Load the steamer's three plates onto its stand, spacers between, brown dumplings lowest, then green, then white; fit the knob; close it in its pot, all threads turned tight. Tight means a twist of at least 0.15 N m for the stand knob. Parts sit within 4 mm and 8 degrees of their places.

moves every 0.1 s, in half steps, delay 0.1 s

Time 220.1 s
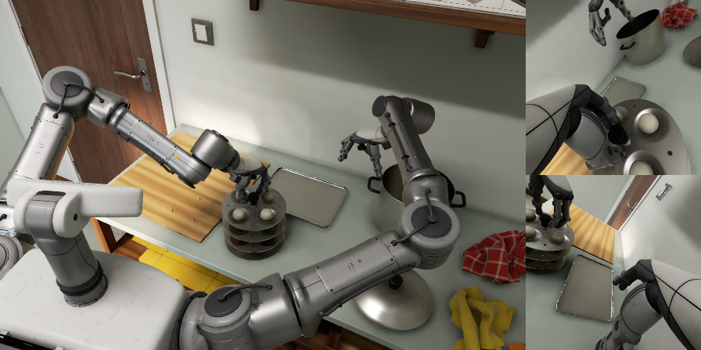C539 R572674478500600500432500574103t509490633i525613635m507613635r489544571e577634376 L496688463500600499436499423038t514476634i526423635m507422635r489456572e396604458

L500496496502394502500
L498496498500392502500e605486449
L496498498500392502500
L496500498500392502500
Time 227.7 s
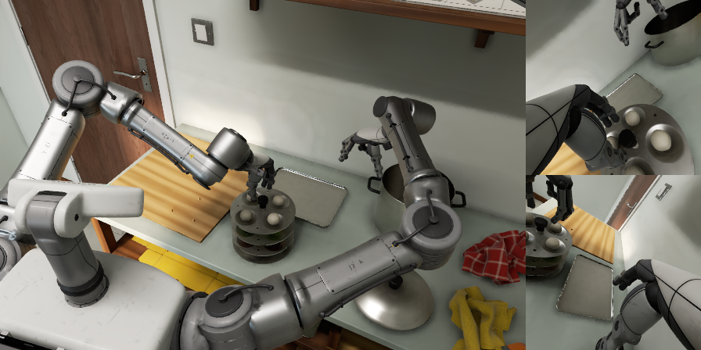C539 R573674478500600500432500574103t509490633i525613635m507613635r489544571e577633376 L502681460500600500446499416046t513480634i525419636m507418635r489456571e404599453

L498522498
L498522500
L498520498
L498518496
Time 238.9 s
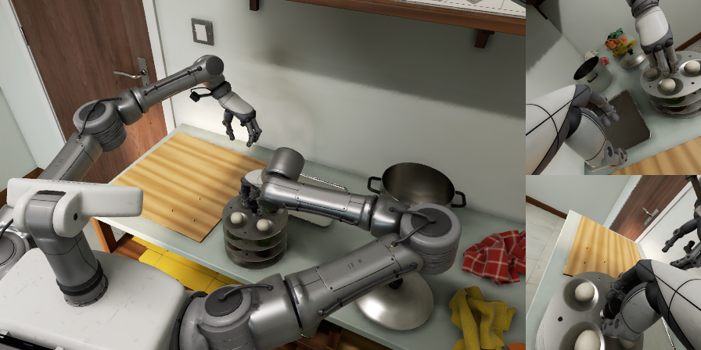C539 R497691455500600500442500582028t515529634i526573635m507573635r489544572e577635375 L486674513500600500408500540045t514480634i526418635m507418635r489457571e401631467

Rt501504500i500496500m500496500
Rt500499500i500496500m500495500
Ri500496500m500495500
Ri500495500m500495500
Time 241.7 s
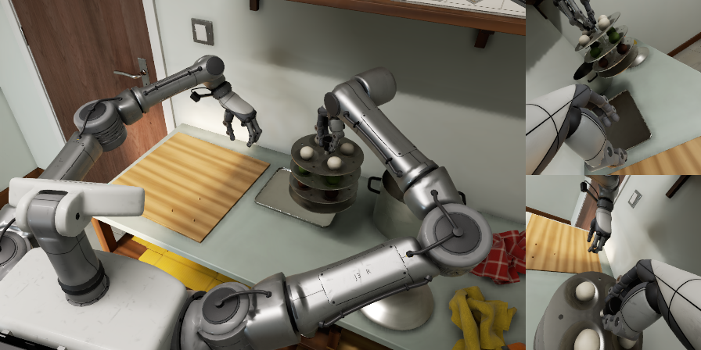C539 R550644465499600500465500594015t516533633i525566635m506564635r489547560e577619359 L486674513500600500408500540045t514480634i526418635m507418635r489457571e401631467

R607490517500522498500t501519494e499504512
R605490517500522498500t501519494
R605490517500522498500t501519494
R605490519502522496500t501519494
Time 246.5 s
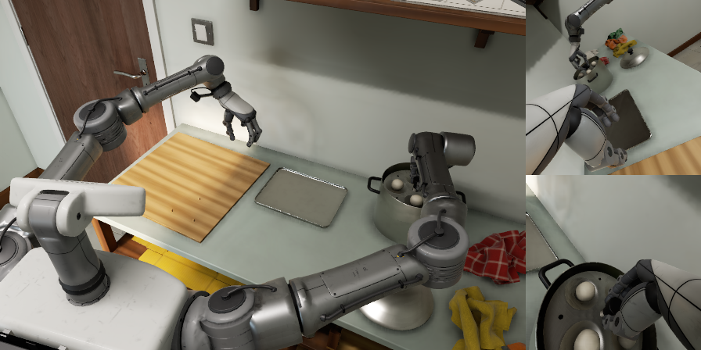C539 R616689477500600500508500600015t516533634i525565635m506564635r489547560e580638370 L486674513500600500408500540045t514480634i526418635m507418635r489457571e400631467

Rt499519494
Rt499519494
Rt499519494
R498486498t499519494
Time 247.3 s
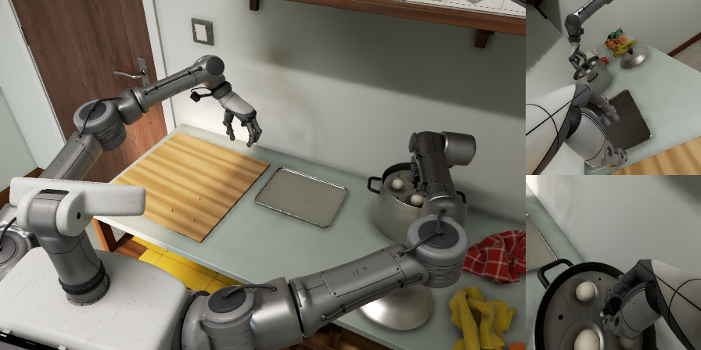C539 R617689477500600500508500600015t516533634i525565635m506564635r489547560e579638371 L486674513500600500408500540045t514480634i526418635m507418635r489457571e400631467

Rt499518494
R496498496t499509498i499495499m500496498
R496504498t500499500i500501500m500499500
R496502498m500501500
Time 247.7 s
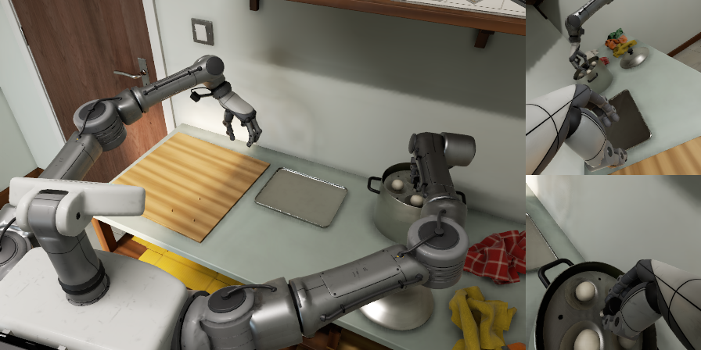C539 R617690477500600501508499600017t516532634i525566636m506564635r489547560e580639370 L486674513500600500408500540045t514480634i526418635m507418635r489457571e400631467

Rm500501500
Rt500500499i500501500m500501500
Rt500499500i500502500m500502500
R496490498t499495500i500506500m500506500r500499501
R496478498t498491500i500509500m500511500r500498505
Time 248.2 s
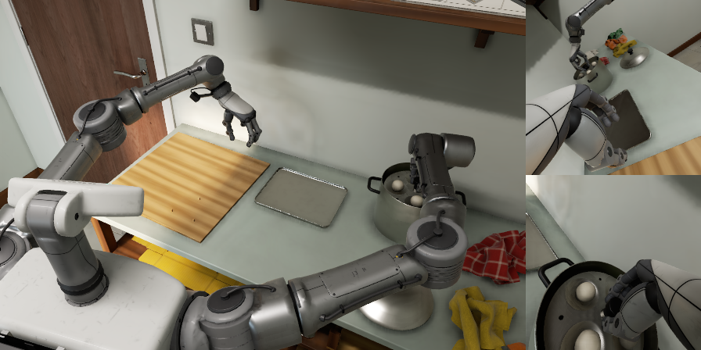C539 R617690477500600500508500600021t515530634i525568635m506567636r489547560e579639371 L486674513500600500408500540045t514480634i526418635m507418635r489457571e401631467

R498462498500498498500t498489500i500511500m500513500r500497507
R504446500500496498500t498489500i500511500m501515499r500497507
R515438507498492500500t499492500i500509500r500499506
R531438517498486500500t499496500m500505500
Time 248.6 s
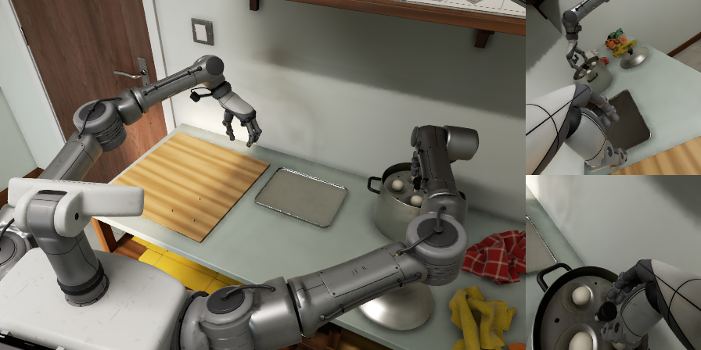C539 R618681477501600501506499600048t513518634i525582635m507583635r489543568e578636375 L486674513500600500408500540045t514480634i526418635m507418635r489457571e401631467

R530448521500484500500t500499500
R523462516500488500500r500500501
R510478505500494498500
hold
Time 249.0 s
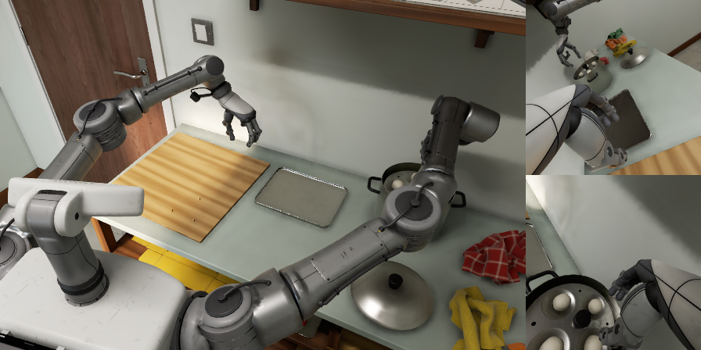C539 R624673481499600500497500600054t513515634i525585635m506586635r489544571e570634391 L486674513500600500408500540045t514480634i526418635m507418635r489457571e401631467

hold
R493498493500500500500
R492498497
hold
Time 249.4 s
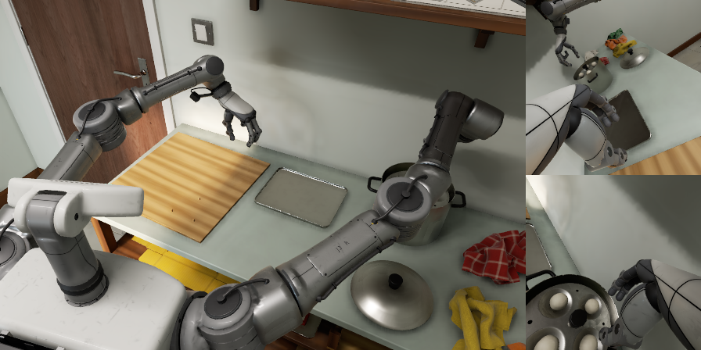C539 R625672481500600500496500600053t513516634i525585635m506586635r489543571e568634394 L486674513500600500408500540045t514480634i526418635m507418635r489457571e401631467

hold
hold
hold
R499514484500504496500t500502500i500499500m500498500
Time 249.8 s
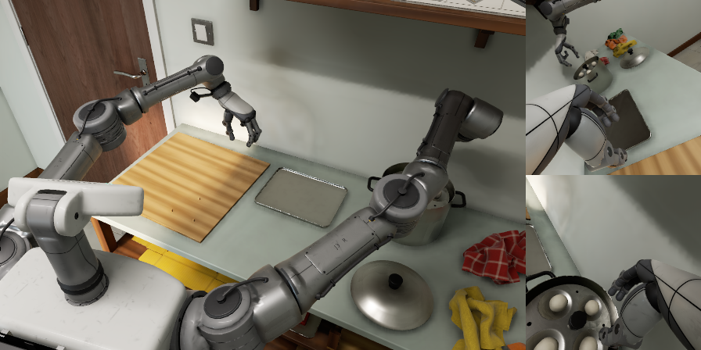C539 R625672482500600500496500600053t513516634i525585635m506586635r489543571e567634395 L486674513500600500408500540045t514480634i526418635m507418635r489457571e401631467

R506532476501508492500t500505500i500497500e540516437
R513550463501510490500t500501500i500499500
R513558461501512488500t500505500i500497500m500497500
R509550467499510490500t500499500i500501500m501500500
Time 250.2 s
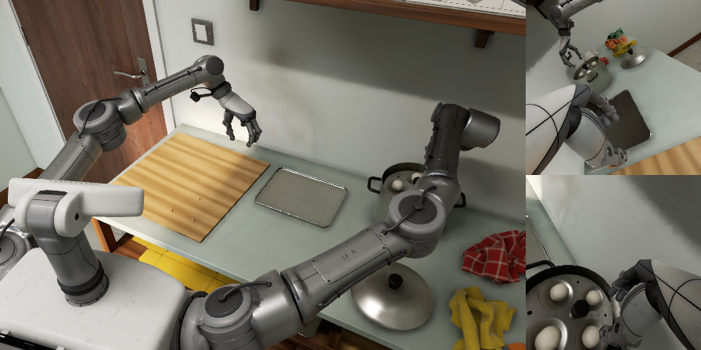C539 R628680477506600500502500600049t513518634i525583635m506584635r489543571e577637378 L486674513500600500408500540045t514480634i526418635m507418635r489457571e401631467

R504534478501508494500
R501516488500504496500i500501500m500501500
hold
hold
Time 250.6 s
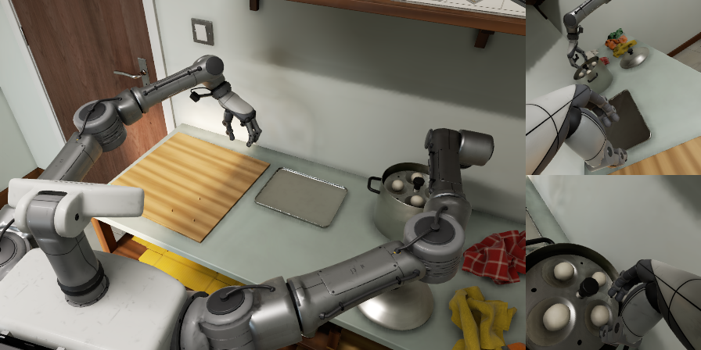C539 R630687473510599499507500600049t513518634i525584635m507584635r489543571e579638373 L486674513500600500408500540045t514480634i526418635m507418635r489457571e401631467

hold
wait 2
R496500500
R498500500
hold
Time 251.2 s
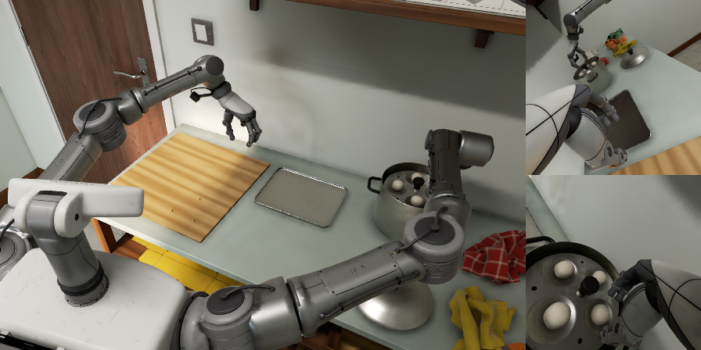C539 R630687473510599499506500600050t513518634i525584635m507584635r489543571e579638373 L486674513500600500408500540045t514480634i526418635m507418635r489457571e401631467

R496496498
hold
R496498498t500502500i500498500m500498500
R494512497t501505500i500495500m500495500
R492526499m500495500
R494526499t501504500i500495500m500495500
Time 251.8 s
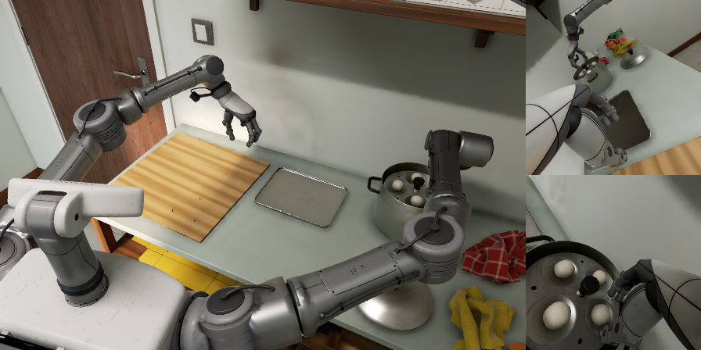C539 R630689473510599499507500600043t514520634i525580635m507580635r489543571e579640373 L486674513500600500408500540045t514480634i526418635m507418635r489457571e401631467

R496518498t501504500i500495500m500495500
Ri500495500m500495500
R496498498t501503500i500495500m500495500
Rt501503500i500495500m500495500
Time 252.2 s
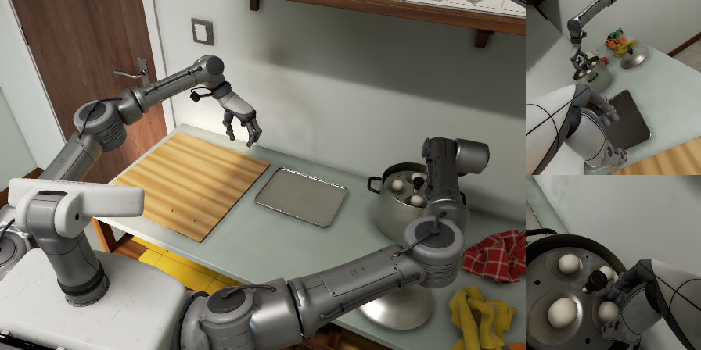C539 R630693473510599499507500600033t514525634i525574636m507574635r489543571e579641372 L486674513500600500408500540045t514480634i526418635m507418635r489457571e401631467

Rt501504500i500495500m500495500
Ri500495500m500495500
Rt500501500i500499500m500499500
R498496498t500504499i500498499m500498499r500500499
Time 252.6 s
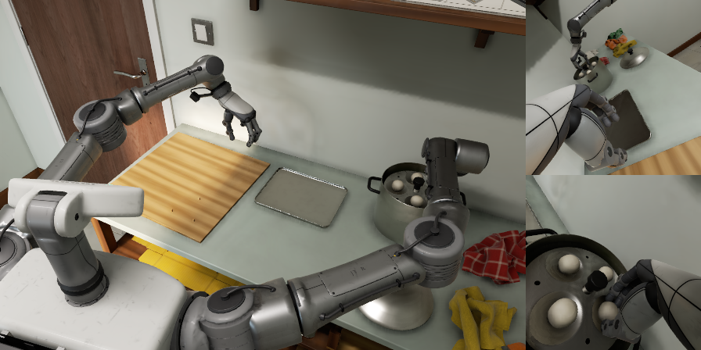C539 R629693473510599499507500600027t515526634i525570636m507570636r489543571e579641372 L486674513500600500408500540045t514480634i526418635m507418635r489457571e401631467

R500496498i500499499r500500497
R500496500t501506499i500497499m500497499
R500496500r500500497
Rm500497499r500501498
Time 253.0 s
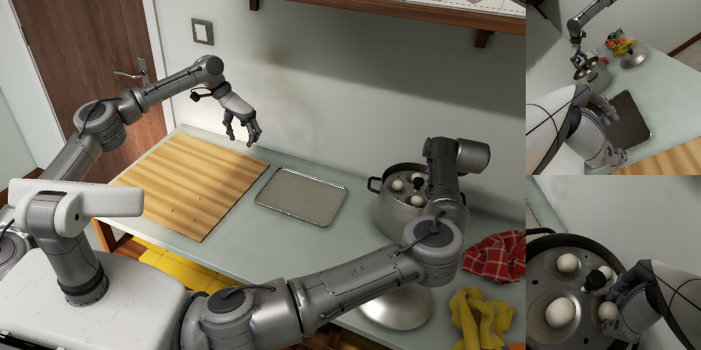C539 R630693473510599499506500600026t515527634i526570635m507570636r489544568e579641373 L486674513500600500408500540045t514480634i526418635m507418635r489457571e401631467

Rr500501498
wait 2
Rt500502500i500499500m500499500
Rt500499500i500501500m500501500
hold
Rt500499500i500501500m500501500
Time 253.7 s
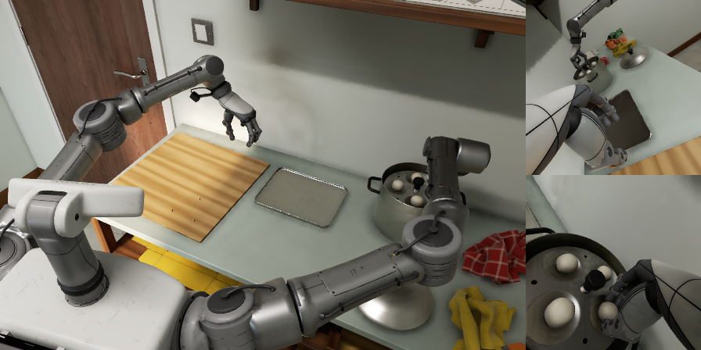C539 R630693473510599499506500600027t515527634i526570635m507570636r489545566e579641373 L486674513500600500408500540045t514480634i526418635m507418635r489457571e401631467

Rt500499500i500501500m500501500
Rt500499500i500502500m500502500
Rt499495500i500505500m500505500r500500501
Rt499492500i500510500m500510500r500499503
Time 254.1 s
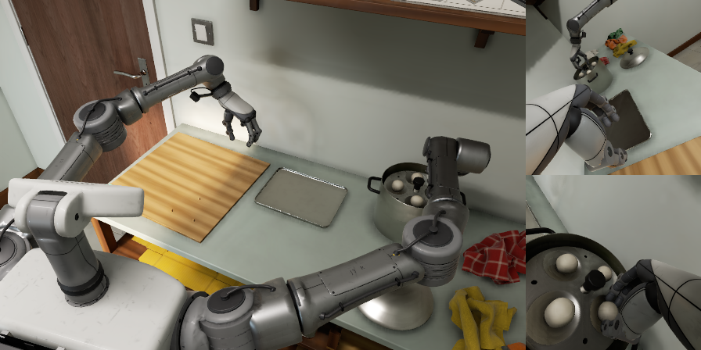C539 R630693473510599499506500600030t514526634i526572635m507572636r489545566e579641373 L486674513500600500408500540045t514480634i526418635m507418635r489457571e401631467

Rt498490500i500512500m500512500r500499504
Ri500510500m500510500
Rr500500502
Rt500499500
